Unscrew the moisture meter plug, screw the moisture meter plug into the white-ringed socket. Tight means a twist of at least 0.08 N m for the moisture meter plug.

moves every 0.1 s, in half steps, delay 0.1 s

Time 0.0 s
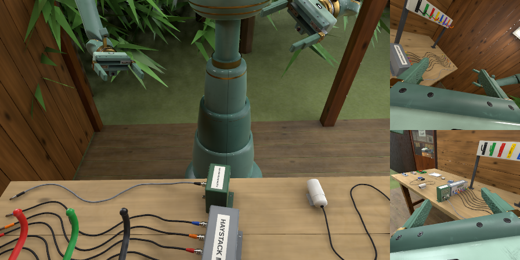C543 R440603424555509417423468445110e403532498 L544563399412512453453459578110e632549485

hold
B501497504
B505489516
B511478531
B517467545
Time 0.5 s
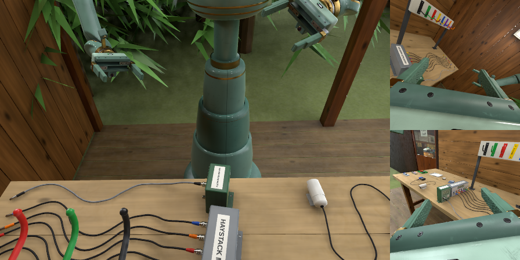C543 R440603420558509419425467443110e401532494 L545563399414511451451459577110e630549486

B521459556
B524453565
B526450570
B527449572
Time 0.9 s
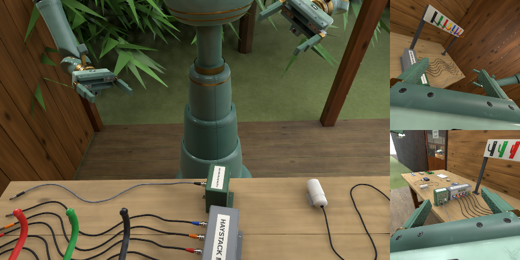C543 R436603395571509430436468430110e387532465 L544563393424512436438459567110e615549494

B526451569
B524455563
B520461554
B515470541
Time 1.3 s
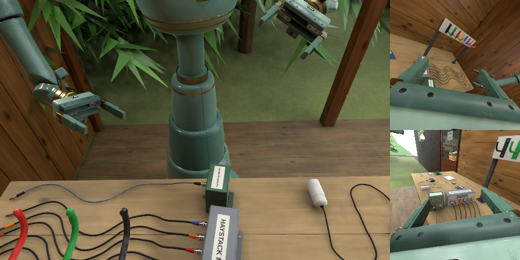C543 R439604367584509446451468419110e377532425 L545563386438512422426459553110e594549500

B509481526
B504492511
hold
hold
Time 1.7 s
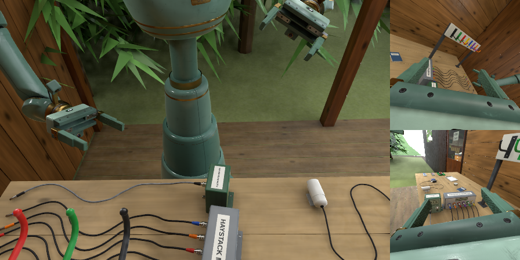C543 R441604358587509452457468416110e375532408 L546563384443512419422459548110e585549501

hold
hold
hold
R502500500498500502500
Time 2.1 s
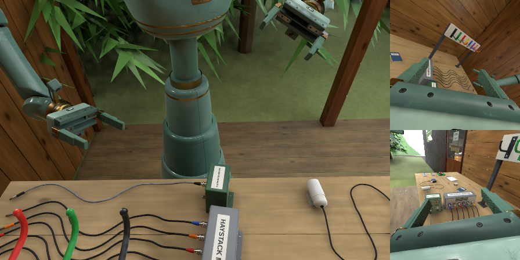C543 R441603358587509451456468416110e375532408 L546563384443512419422459548110e585549501

R508502497495500505500
R515504490490502512500
R520508483484502516500
R525512478481500523500
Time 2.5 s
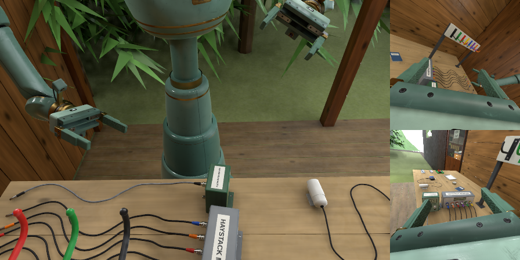C543 R444604357586512450458460418110e376532408 L546563384443512419423459548110e585549501

R531514475478500530500
R536512472473500534500e507504493
R540514472471496539500e511506490
R546514469470494545500e511508490
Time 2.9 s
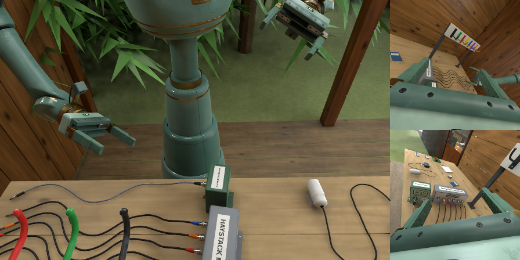C543 R451607351582521448470437428110e377534407 L546563384443512419422459548110e585549501

R548514469471490549500e511510492
R549510473471484551500e513510492
R551506478469480551500e515510490
R553502486471472553500e517510489
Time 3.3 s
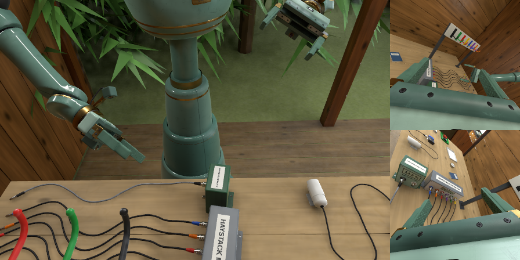C543 R462610345577538448503417444110e380536405 L546563384443512419422459548110e585549501

R554498494474464554500e517510489
R553492502471458553500e517510489
R550484511473450550500e519510489
R550476521474442546500e518508487
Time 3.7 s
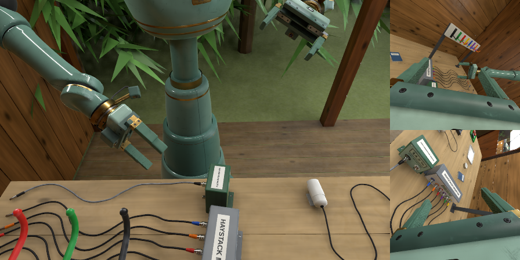C543 R473609344571557459549418470110e384539403 L546563384443512419423459548110e585549501

R545472528474436542500e518508485
R537468531473432538500e518508485
R532462536472430532500e518508487
R526458537474428528500e518506487
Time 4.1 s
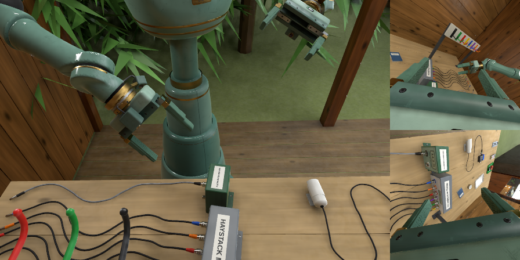C543 R482602350566572479575436517110e388541401 L546563384443512419423459548110e585549501

R518458538474428526500e518506487
R511458535475428520500e518506487
R505460532476432518500e517506489
R502462526476438514500e515504490
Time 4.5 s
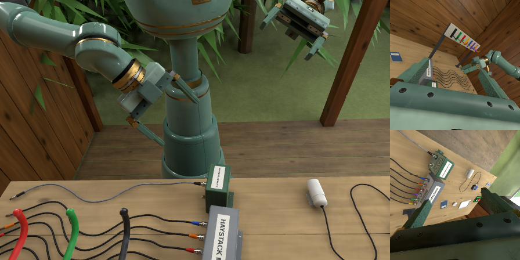C543 R486593358560580497561457566110e392542398 L546563384443512419423459548110e585549501

R497466523477444511500e513504492
R495472519481450509500e513504492
R496476515485460506500e511502492
R496482511489470506500e507502493
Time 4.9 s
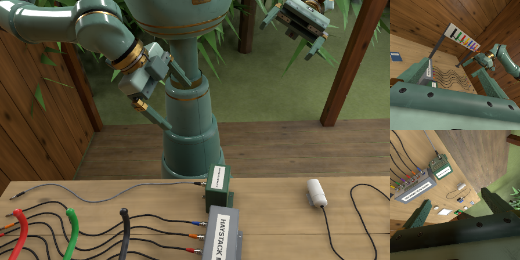C543 R485586362553585506531474591110e394543397 L546563384443512419423459548110e585549501

R495488507492478503500e505502495
R496494503496488503500e504500497
hold
hold
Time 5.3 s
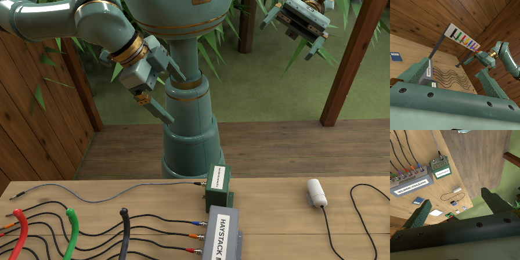C543 R485583363550586509519479596110e395543396 L546563384443512419423459548110e585549501

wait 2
R500502500 L500502500
R500508500e492498489 L500508502e506506499
R500518502e487500482 L500518502e510514499
R500528502e487508482 L500528500e510522499
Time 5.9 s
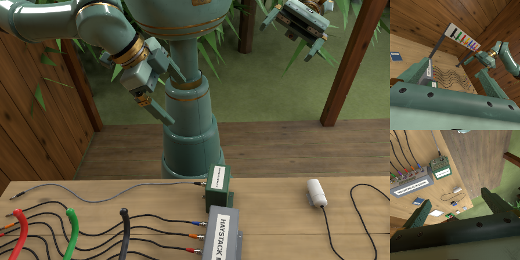C543 R485585363549586509519479596110e395543395 L546564384443512419422459548110e585549501

R500536500e489516483 L500534500e508530497
R498544500e490524487 L500544500e504538499
R498550500e492530489 L500552500e500542498
R500548498e495530491 L500550500e500542500
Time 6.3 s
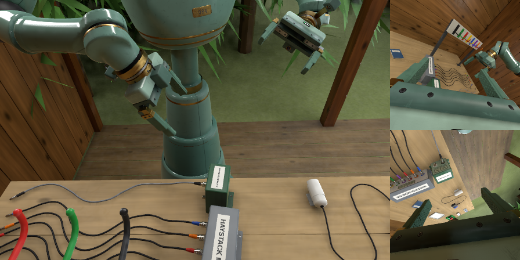C543 R485594364549586509519479596110e393546391 L546573384443512419422459548110e586556500

R500542500e497532492 L500542502e502540500
R500540500e495532493 L500540502e504538499
R500540502e495532493 L500540500e504538499
R500542500e497532492 L500542500e504540497
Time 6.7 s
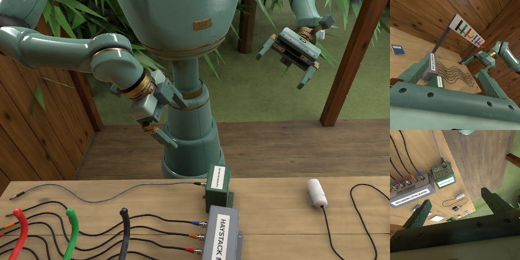C543 R485604363549586509519479596110e392553390 L546583384443512419423459548110e587565500

R500540500e497534492 L500540500e506538499
R500540500e497534494 L500540500e504540499
R500538500e497534494 L498540500e504538499
R498538500e497532494 L498538502e504538499
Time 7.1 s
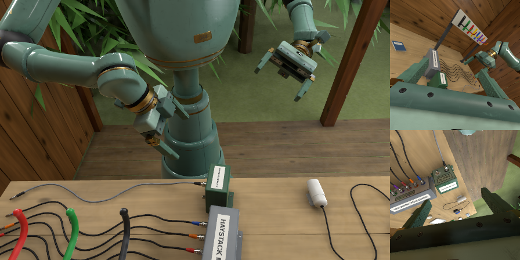C543 R485613363550586509519479596110e391561388 L546592384443512419422459548110e587573500

R498540502e497534494 L500540502e502538500
R500540502e497534494 L500540500e504538499
R500538500e497534492 L500538500e506538499
R500540500e497534492 L500538500e506540499
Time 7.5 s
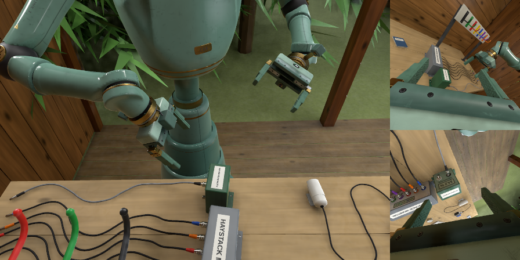C543 R485621364550586509519479596110e391568387 L546601384443512419422459548110e588582500

R500542500e497536492 L500542500e504540499
R500540500e499536494 L500542500e504540499
R500540502e497534494 L500540500e504540499
R500542502e497534492 L500540500e504540499
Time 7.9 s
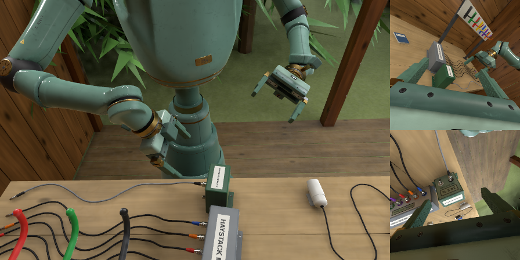C543 R485629363549586509519479596110e390576385 L546609384443512419422459548110e589590500

R500542500e499536492 L500542502e504540499
R500540498e499534492 L500542502e504540499
R498540500e497534492 L500540500e506538499
R498540502e497532492 L500538500e506538497
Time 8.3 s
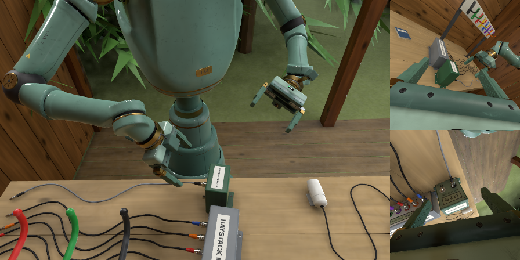C543 R485640363549586509519479596110e390583384 L546619384443512419422459548110e590599500

R500536500e497530490 L498534500e508536499
R500526500e496528488 L498528502e514532498
R500518500e496518488 L500520502e514522498
Re499506492 L500508500e508510499
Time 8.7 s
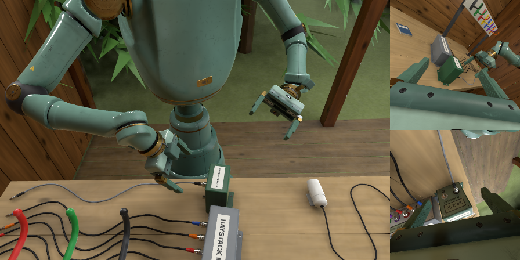C543 R485647364549586509519479596110e389590382 L546626384443512419422459548110e592607499

hold
hold
hold
hold
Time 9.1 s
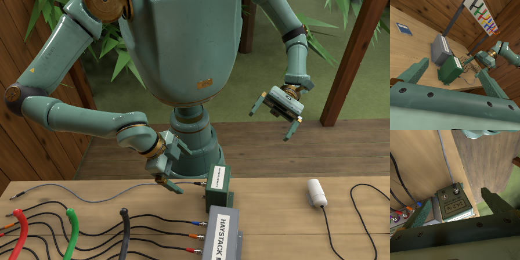C543 R485647363550586509519479596110e389590381 L546626384443512419422459548110e593608499

R500504502502500500470
R505512503514500496500
R510520502527498494460
R519528503537500492470
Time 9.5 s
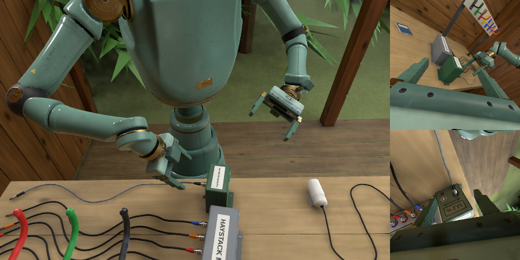C543 R485649364551585515519472594066e390591381 L546626384443512419422459548110e593608499

R523534505539500492475
R523538507539500492500
R523540507539500492496
R525536504537500492500
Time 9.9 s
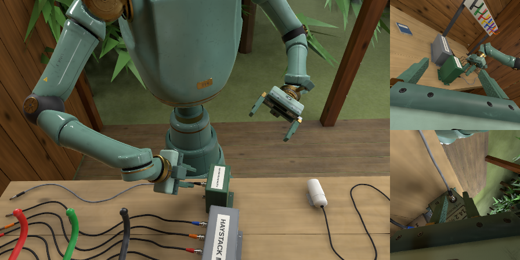C543 R490657365555573539516445582030e398597379 L546626384443512419422459548110e593608499

R525532502537500492500
R522524501535502493500
R520518499531502493500
R518510497526500496500
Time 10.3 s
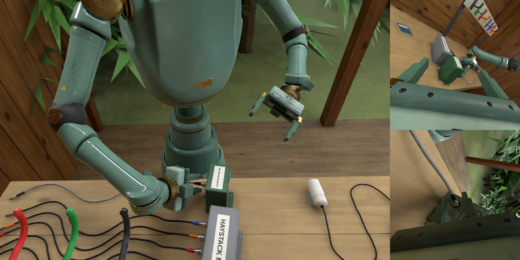C543 R495663365559556557512423563030e410604378 L546626384443512419422459548110e593608499

R514506498520500497500
R510502499512500498500
R504502501506500499500
R502500500
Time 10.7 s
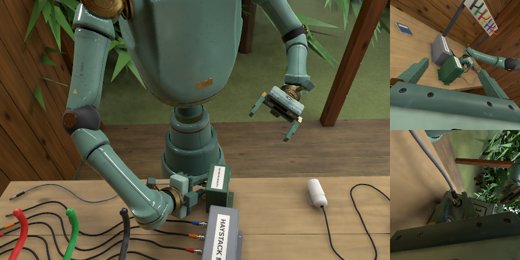C543 R498664365560547564510415553030e419606377 L546626384443512419422459548110e593608499

hold
hold
hold
R498498502500500500494
R498498502500500500470
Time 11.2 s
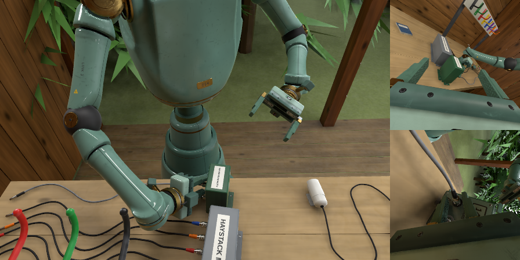C543 R498664365560547565510415552029e420606376 L546626384443512419422459548110e593608499

hold
hold
hold
R500502498498500500500
R500502498488500502500
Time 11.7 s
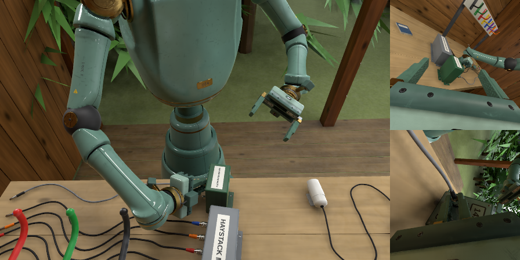C543 R498664365560546565509415552014e420606377 L546626384443512419422459548110e593608499

R498502498475500506500
R498504498455500511500
R498506498439500513500
R495506497427500515500
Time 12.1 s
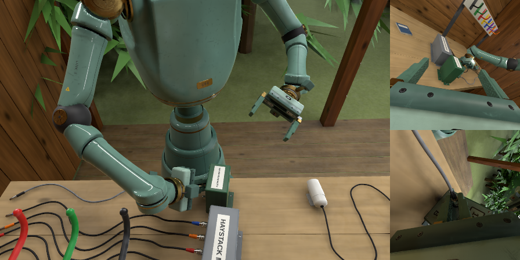C543 R499664365557565550514432572014e413605377 L546626384443512419422459548110e593608499

R493506495419498516500
R493504495416496517500
R493502497416496517500e483520537
R495500497414496517500
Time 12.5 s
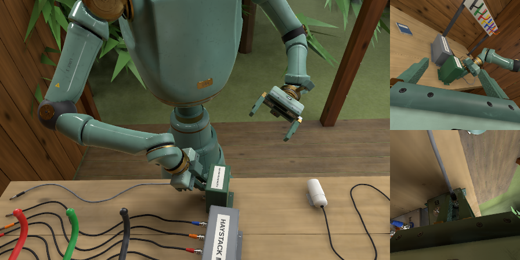C543 R499665364548588502519488597014e403603380 L546626384443512419423459548110e593608499

R495500497412498517500
R497498496410498519500
R498496498410498519500
R498494500414498519500
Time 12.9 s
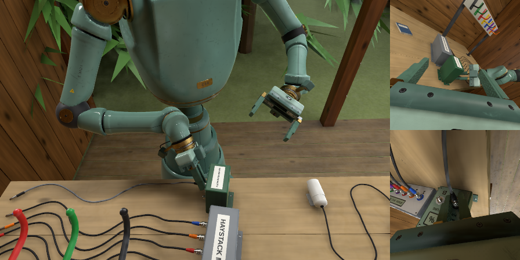C543 R498665362536574444517554582015e405613395 L546626384443512419423459548110e593608499

R498494502424498517500e526528541
R499496504439498513500
R499498506457498510500
R499500506473498508500
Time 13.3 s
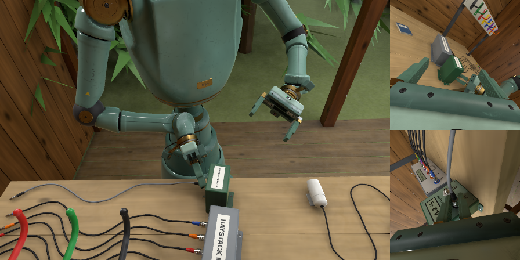C543 R498664362531538413509590543014e411620405 L546626384443512419422459548110e593608499

hold
hold
R499502504512500498512
R499502504526500496500
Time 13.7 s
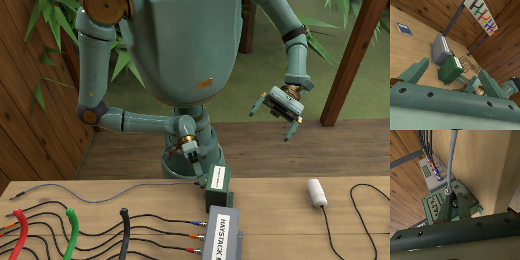C543 R498663362530532410507593536015e413621406 L546626384443512419422459548110e593608499

R500500502543500492500
R500502500561500489500
R500502500577500487500e471470454
R501502504586500483500
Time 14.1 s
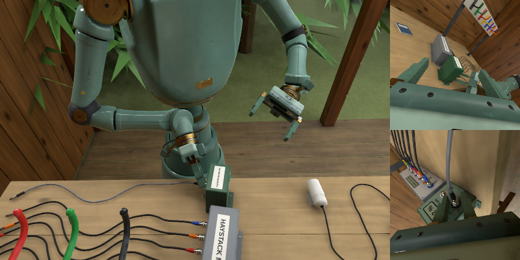C543 R498664363533561428513573567026e409619403 L546626384443512419422459548110e593608499

R501502506592500480500
R501502506594500482500
R501500504592500482500
R500498502590500483500
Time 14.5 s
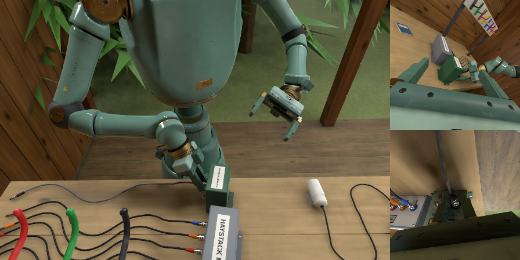C543 R498665364544588480518513597026e403609390 L546626384443512419422459548110e593608499

R500496500588502483500
R500496500588502483500
R500496500586502483500
R502494500576502483500
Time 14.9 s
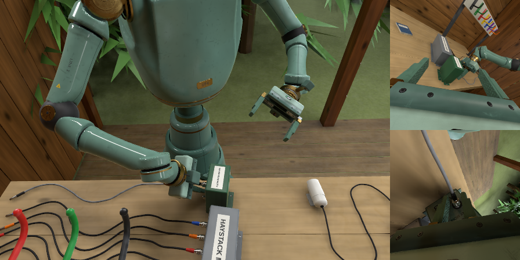C543 R498665365554576536517448584026e406602379 L546626384443512419422459548110e593608499

R502494502562500485500
R501496504547500489500
R500496502525500494474
R500500500498500500500
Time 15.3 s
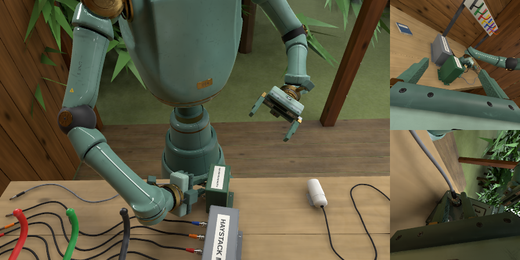C543 R498664365561549562510417555026e417605376 L546626384443512419422459548110e593608499

R500502500473500508500
R498506498451500513500
R498506498435500514500
R495506497423498515500
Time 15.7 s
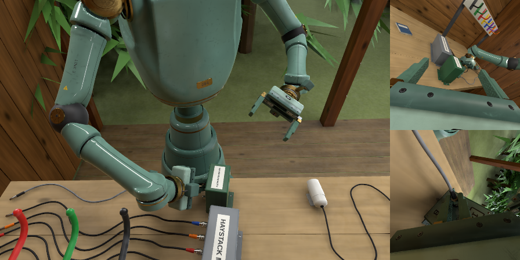C543 R499664365557567548515434574014e412604377 L546626384443512419422459548110e593608499

R493506495417498516500e456492517
R493504495416498517500
R495500497416498517500
R495500497412496517500
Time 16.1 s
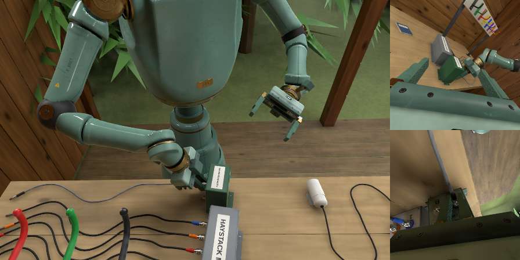C543 R498665364547588497520493598014e403602380 L546626384443512419422459548110e593608499

R495498497406496518500
R495496497406498520500
R498496498410498519500
R498494500420498518500
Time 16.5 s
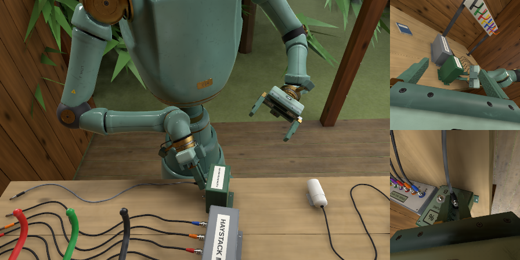C543 R498664362535570439516560578014e406614394 L546626384443512419423459548110e593608499

R498494502430498516500
R499496504445498512500
R499496504463498508500
R501498506488498504500
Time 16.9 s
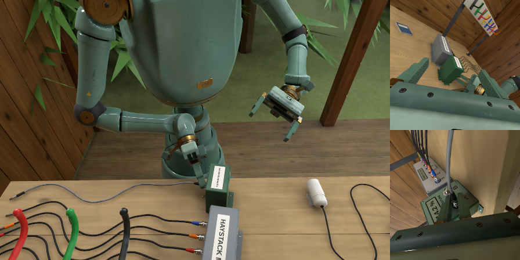C543 R498664362530536412508591540014e412620404 L546626384443512419422459548110e593608499

R501500506514498498512
R499502506537500492500e481486481
R499502504555500490500
R500502502571500485500
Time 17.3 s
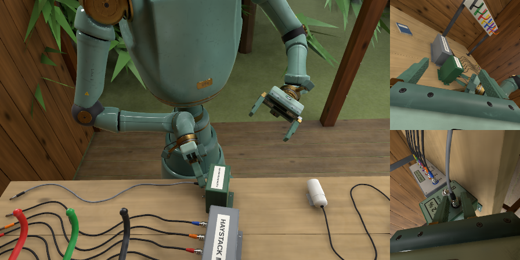C543 R498664363531548418510584554026e411620404 L546626384443512419422459548110e593608499

R502502502584500483500e470462446
R503500504592500482500
R503500506594500480500
R501498506594500480500
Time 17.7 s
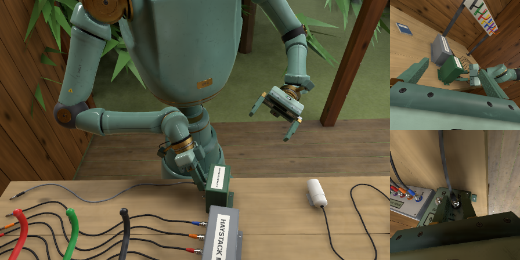C543 R498665363540583461518535592026e405612393 L546626384443512419422459548110e593608499

R501496504592500482500
R500494502590502483500
R500494500588502483500
R500494500586502481500
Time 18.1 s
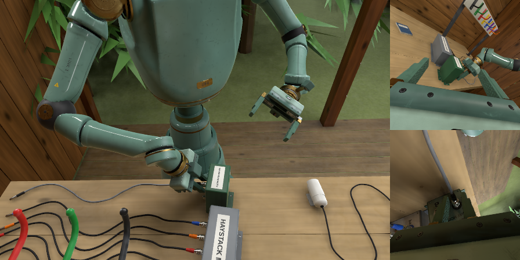C543 R498665365551584519518468593026e403602380 L546626384443512419422459548110e593608499

R504494501580502482500
R504494501568502484500
R502492500551500486500
R500494502531500491474
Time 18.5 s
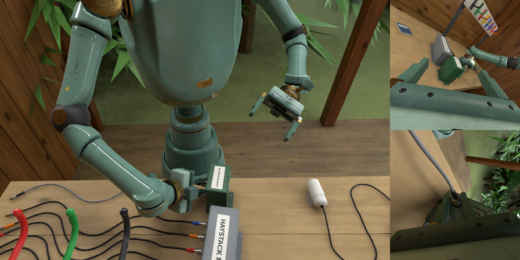C543 R498664365559555558512422561026e414603376 L546626384443512419422459548110e593608499

R500498502506500499500
R500502502482500505500
R498506500457500510500
R498506498440500515500
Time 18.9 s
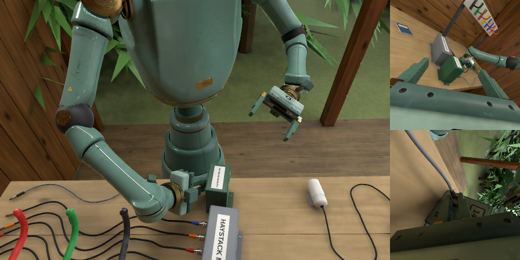C543 R498664365559556558512423563014e416604375 L546626384443512419422459548110e593608499

R496508499428500517500
R495508497419498516500e451488513
R495506497417496516500e467504523
R495506497417496516500
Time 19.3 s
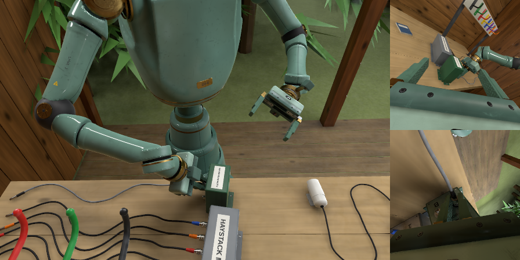C543 R498664364551585516519471594014e404600377 L546626384443512419422459548110e593608499

R495506497416496517500
R497506496410496519500
R497504494408498520500
R497502494410498519500
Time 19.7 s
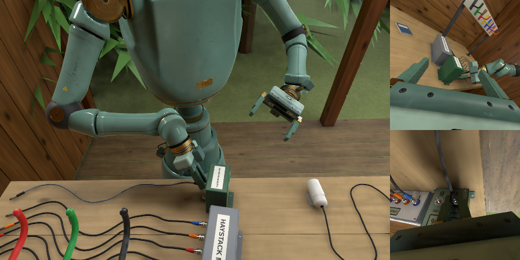C543 R498664363540581457518539590014e404608387 L546626384443512419423459548110e593608499

R497500496416498521500
R497500496426498517500e532532542
R498500498440498515500
R498500498455498511500
